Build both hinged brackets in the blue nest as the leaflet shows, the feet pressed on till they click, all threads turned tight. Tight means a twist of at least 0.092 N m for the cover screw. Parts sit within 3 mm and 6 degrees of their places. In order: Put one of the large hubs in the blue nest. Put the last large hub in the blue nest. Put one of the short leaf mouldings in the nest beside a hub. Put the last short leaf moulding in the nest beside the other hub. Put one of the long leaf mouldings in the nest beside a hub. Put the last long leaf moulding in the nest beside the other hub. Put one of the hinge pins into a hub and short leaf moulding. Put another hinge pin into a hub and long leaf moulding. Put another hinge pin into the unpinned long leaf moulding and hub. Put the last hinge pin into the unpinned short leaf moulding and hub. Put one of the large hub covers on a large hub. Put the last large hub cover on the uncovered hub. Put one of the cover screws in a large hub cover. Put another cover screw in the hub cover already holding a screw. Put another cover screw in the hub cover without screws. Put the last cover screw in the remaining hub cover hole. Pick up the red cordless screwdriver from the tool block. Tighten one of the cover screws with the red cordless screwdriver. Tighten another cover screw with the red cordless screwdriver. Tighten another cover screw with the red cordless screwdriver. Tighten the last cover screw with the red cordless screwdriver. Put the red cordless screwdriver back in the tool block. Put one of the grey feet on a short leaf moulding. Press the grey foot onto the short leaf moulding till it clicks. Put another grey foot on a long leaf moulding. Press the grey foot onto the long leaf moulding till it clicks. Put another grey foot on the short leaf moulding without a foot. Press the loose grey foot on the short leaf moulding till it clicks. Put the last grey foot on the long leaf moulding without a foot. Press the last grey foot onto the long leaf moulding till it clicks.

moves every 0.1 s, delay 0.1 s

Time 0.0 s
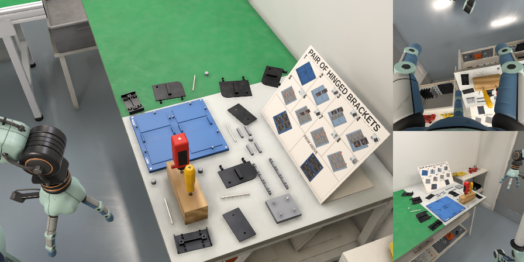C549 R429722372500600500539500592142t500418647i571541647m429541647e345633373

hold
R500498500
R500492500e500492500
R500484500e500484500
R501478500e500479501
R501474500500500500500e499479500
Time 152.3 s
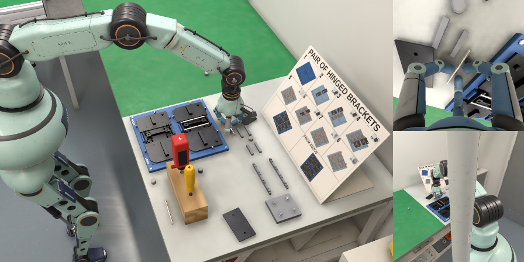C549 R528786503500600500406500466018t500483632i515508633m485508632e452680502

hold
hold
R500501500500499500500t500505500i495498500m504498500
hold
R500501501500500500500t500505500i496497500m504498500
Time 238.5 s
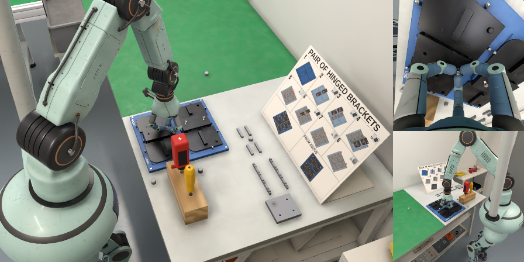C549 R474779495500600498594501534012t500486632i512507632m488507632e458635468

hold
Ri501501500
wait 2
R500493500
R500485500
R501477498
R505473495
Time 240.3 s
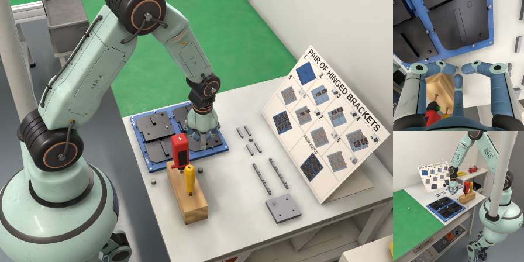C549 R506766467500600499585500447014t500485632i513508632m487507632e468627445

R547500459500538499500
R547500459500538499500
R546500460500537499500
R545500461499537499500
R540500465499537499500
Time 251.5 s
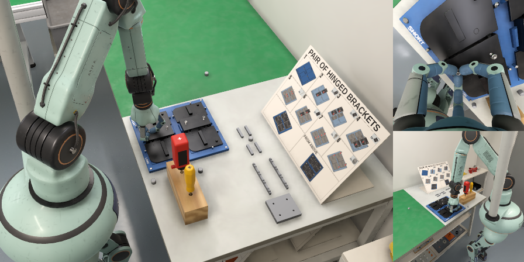C549 R458779490502600505576501436006t500489632i509505632m490505633e451631468

Rt500498500i502501500m498501500
Rt500497500i503502500m497502500
hold
hold
hold
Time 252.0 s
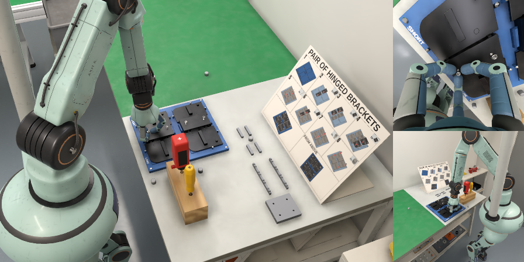C549 R458779490502600505577501436013t500486632i513507632m487507632e451631468

hold
R501494500
R500487500
R500481500
R499479500
R499482500
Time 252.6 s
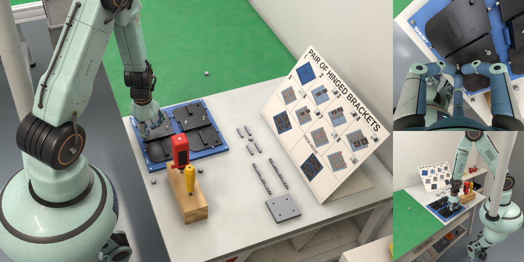C549 R459771490502600505576501436013t500486632i513507632m487507633e448625463

R499488500
R500495499
R500498500
R500500500
hold
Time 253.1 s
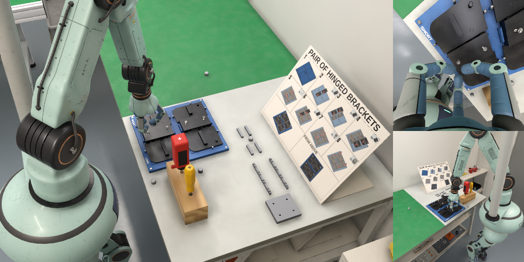C549 R458768490502600505577501436013t500486632i513507632m487507633e446623461

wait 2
Rt500497503i503502503m498502503
Rt500483511i515509511m485509511
Rt500463517i536521517m464521517
Rt500444512i546526512m454527512
Rt500454504i541523504m459524504
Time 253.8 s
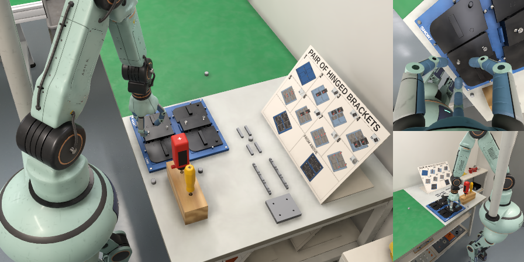C549 R458768490502600505576501436065t500460647i535520648m465520648e447623461

Rt500469497i527516497m473516497
Rt500486497
hold
hold
R500493500t500503500i498498499m502499499
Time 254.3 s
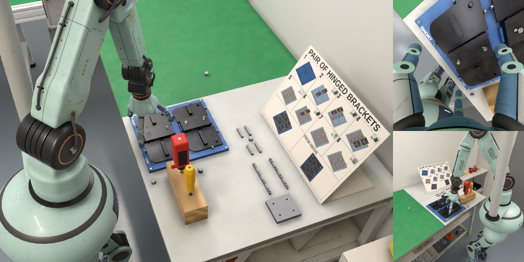C549 R458768490502600505576501436142t500418647i570541647m430541647e447623461

R500484500t500514500i490494500m510494500
R500473500t500513500i490494500
R500465500t500510500i490494500m510494500
R500458500t500506500i490495500m509495500
R500455500t500505500i490494500m509495500
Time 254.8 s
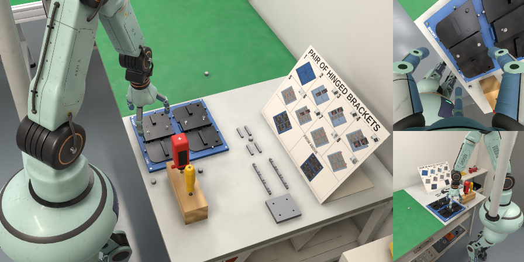C549 R458755490502600505577501436119t500432647i558533647m442534647e441616452

R500453500t500505500i490494500m509495500
R501454497t500506500i490494500m509495500
R506457491499501501500t500507500i490494500m509494500
R512462483499503501500t500508500i490494500m510494500
R520473469499511501500t500508500i491495500m510494500
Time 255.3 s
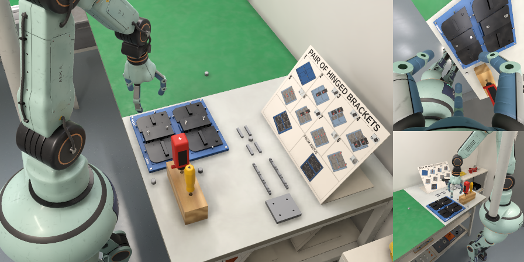C549 R460731487502600505576502435091t500442647i543525647m455526647e430606432

R527484457498518501500t500509500i496498500m504498500
R532494450498520501500t500509500i497498500m504498500
R535499447498520501500t500510500i498499500m503498500
R534501448497521501500t500501499i495497499m505497499
R531501452497520501500t500501499i494497499m507496499
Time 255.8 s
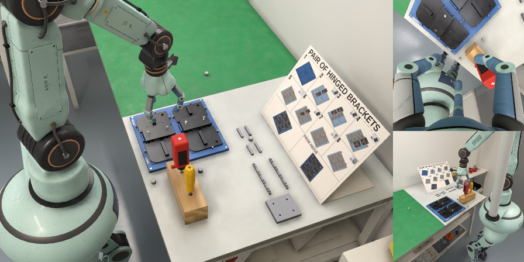C549 R476724463500600503551503414070t500456647i536521647m463521647e425604419

R526501460497516500500t500502500i498499500m502499500
R520502468498510500500t500506500i497499500m503498500
R514504478498505499500t500501500i502501500m498501500
R509505487t500502500i503502500m497502500
Rm497502500
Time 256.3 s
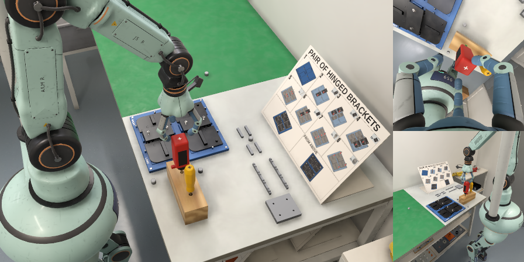C549 R487725445500600501532501405063t500458646i533519646m467519646e427604419

Rt500501500
hold
hold
hold
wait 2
R501507497
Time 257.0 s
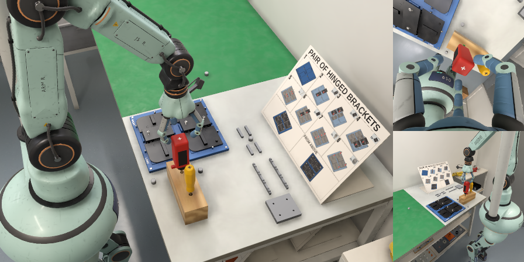C549 R487726445500600500532500405066t500459647i535521646m465520646e428604419

R501514495
R501522496
R500529499
R500534500
R500535500500500500500
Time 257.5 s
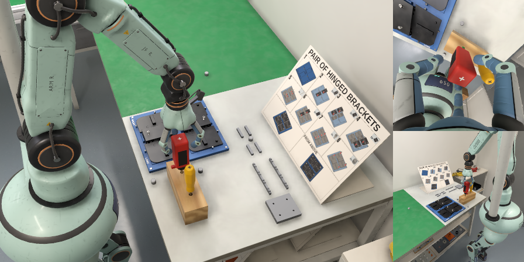C549 R487739443500600500532500405066t500459646i535521646m465520646e438607423

R500530500
R500524500
R500518500
R500513500
hold
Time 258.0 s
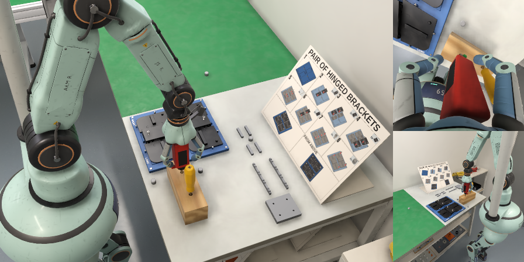C549 R487751443500600500532500405066t500459646i535521646m465520646e449611428

R500502500
hold
hold
Rt500506500i495497500m505497500
Rt500512500i490494500m510494500
Rt500512500i490494500m510494500
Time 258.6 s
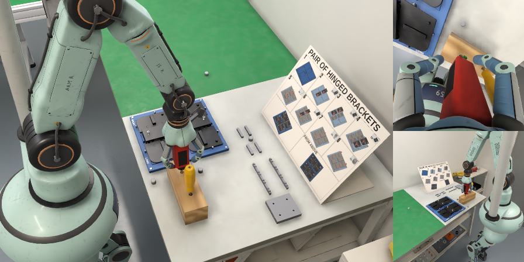C549 R487752443500600500532500405056t500464647i531518646m469518647e450611428

Rt500512500i490494500m510494500
Rt500512500i496498500m501499500
Rt500507500i498500499m502500499
Rt500503498i490495496m511495496
Rt500510494i478488490m523488490
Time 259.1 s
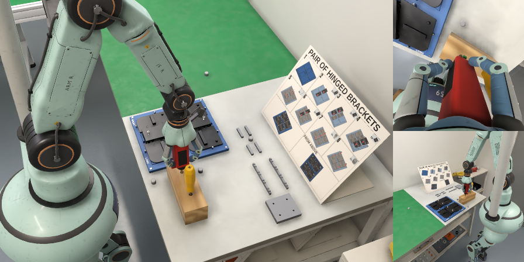C549 R488751443500600500532500405041t500478647i527515647m472515647e450611428

Rt500519488i468482481m533482481
Rt500521488i467483480m533483480
Rt500520489i467484481m533484481
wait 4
R500498500
hold
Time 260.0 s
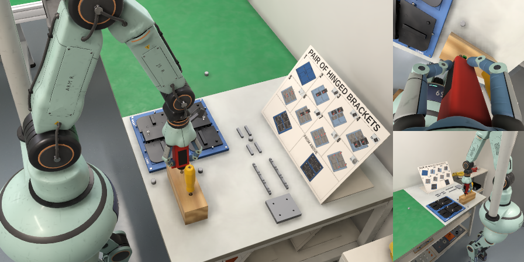C549 R487752443500600500532500405036t500479645i526513646m474513646e450611428

hold
hold
R499491501
R499482501
R500472500
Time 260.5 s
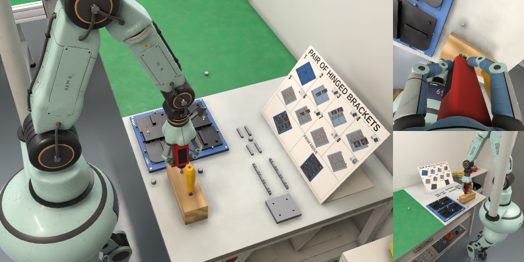C549 R487748443500600500532500405036t500479645i526512646m474513646e446610426

R500464501
R501462505500498500500t500518490i467485481
R503466513500495500500
R508481531500489501500
R513497549500483501500
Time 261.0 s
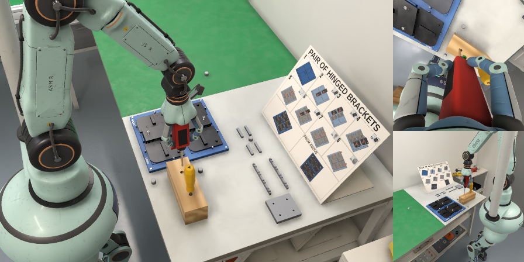C549 R488732447501600500537500407036t500480644i526513646m474512646e434605422

R516505560500480501500
R517506564501478500500
R516505564501477500500
R516505564501476500500m534485481
R515505561501474500500
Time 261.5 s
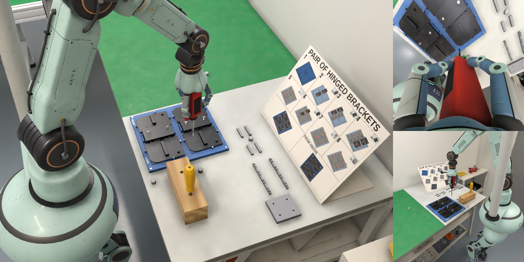C549 R498734483500600499573500432036t500480644i526513646m474512646e449614440

R514505557501474500500
R512505548501481500500
R510505539501490500500
R507506525501496499500
R503506513
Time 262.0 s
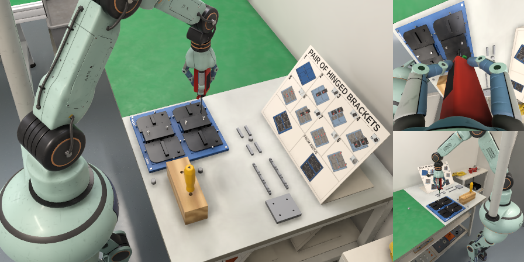C549 R503737506500600499590500456036t500480644i526513646m474513646e456624454

R501503505501500500500
Ri466486481
hold
hold
hold
hold
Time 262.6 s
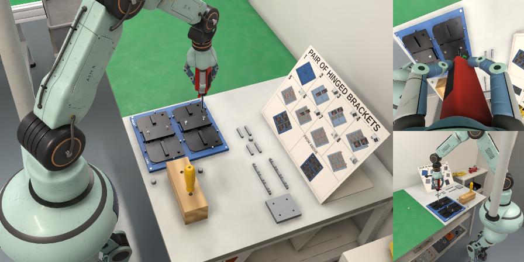C549 R504738508500600500590500456036t500480644i525513646m474513646e457625455

hold
hold
Rt500517492m535486480
R500500499
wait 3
R501504500500500499500
R502508500499500498500
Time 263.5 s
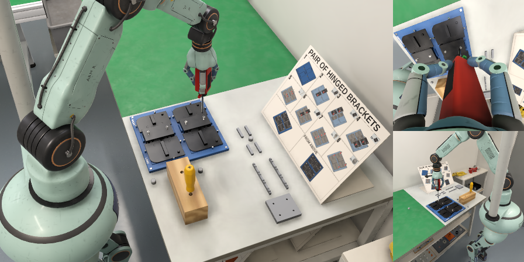C549 R504739507500600500590500456036t500480644i525513646m474513646e457625455

R502509500
R502506500499500499500
R501505500
R500504500
R500504500
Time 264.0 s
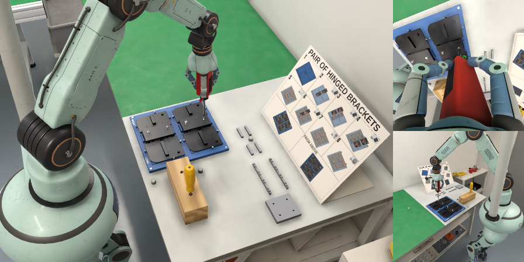C549 R505744507502600498590498456036t500480644i525513646m474513646e458627457

R500503500
R500504500
R500505500
R500505500
R500506500
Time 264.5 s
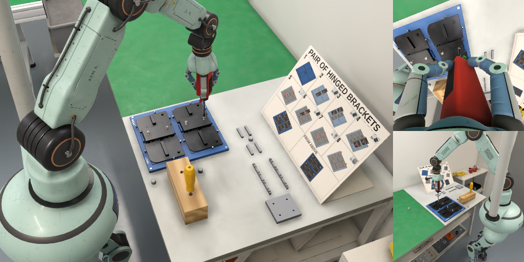C549 R505744507502600498590498456036t500480644i526513646m474513646e458627457

hold
R500506500
R500507500
hold
R500507499
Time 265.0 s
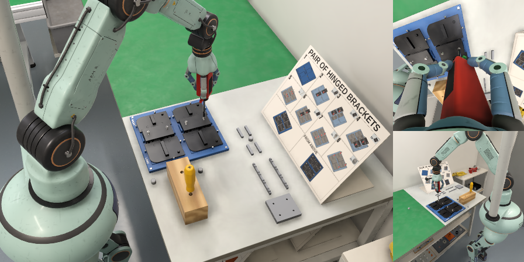C549 R505744507502600498590497456036t500480644i526513646m474513646e458627457

Rt500516492i465486480m535486480
R500507500
R500507500
hold
R500507499
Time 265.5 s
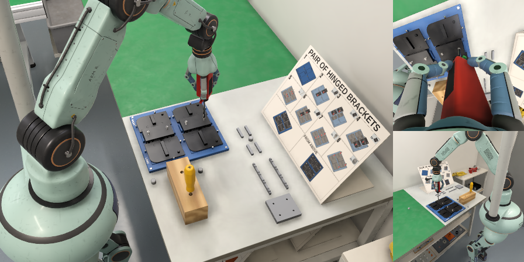C549 R505745507502600498590497456036t500480644i526513646m474513646e459627458

R500507500
R500507500
hold
R500507499t500515493
hold
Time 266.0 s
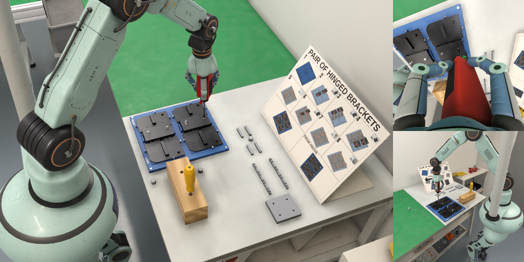C549 R505746507502600498590497456036t500480644i526513646m474513646e459628458

R499507500
hold
hold
Ri463490480m533482480
Rt500513494i460493480m530478480
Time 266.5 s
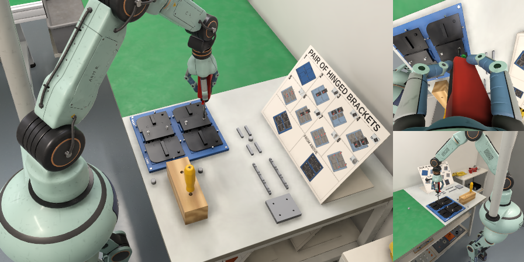C549 R505746507502600498590497457036t500481643i529508645m479519645e459628458

Ri459497480m528472479
Rm527471479
Ri458498480m527470479
Rt501512495i458499480m527469479
Rt501512494i457500479m526468478
hold
R500506501t501512495i456501479m526467478
Rt501512495i456502479m526466478
Rt501512494i456503478m525466477
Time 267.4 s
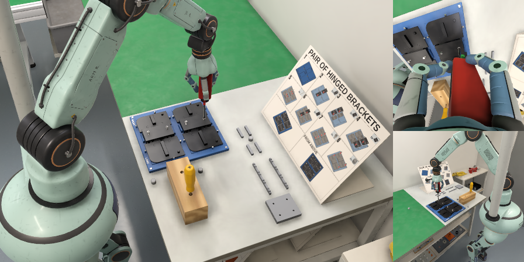C549 R505746507503600497591496459036t500481644i528507645m479520645e459628458

Rt501513495i456503479m525465477
Rt501513494m525465476
Rt502513494m525464476
Rt502513494m524464476
Rt502513494m524463476
Rt502513494
Rt502514494m523462476
R500505501t502514494i457504480
R500502500501502501500t502513494i457503479
R500499500501499501500t502513494m525469477
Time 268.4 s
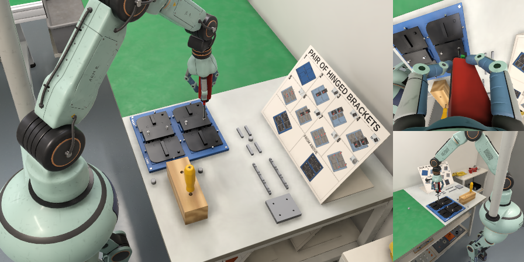C549 R505746507503600498591497459035t500481644i528508645m476513645e459628458

R499499500500490501500t502513494
R499499499500479500500t502514494i457502479
R499499498500472500500t502514494i458501479m527472478
R498499497500472501500t502514494m529476479
R499500497500483501500t502514493i464496480m532481479
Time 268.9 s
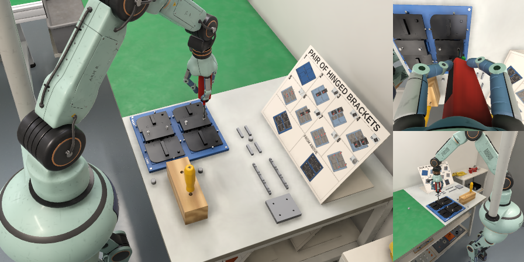C549 R505746507503600499599497490035t500481644i522515645m471505645e458627457

R500500497499495500500t502512494i466491480m533486480
Rt502511495i467488481m534488481
Rt502511495i468487481m535489481
Rt501511495i468486480m535490481
R499500498498496500500t501511495i468485480m536491481
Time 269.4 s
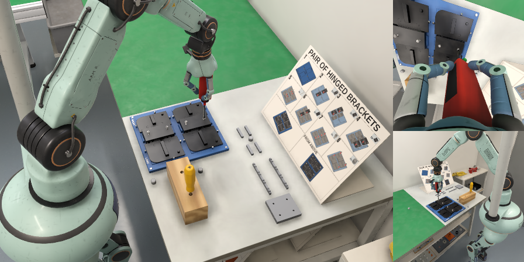C549 R505746507503600501600497506034t500482644i520518645m470502644e458627457

R499500498498491500500t501511495i468484480m537492481
R500500497498493500500
R500499498498497500500t501510495i468482479m538494480
hold
Rt501510495i468481479m539496481
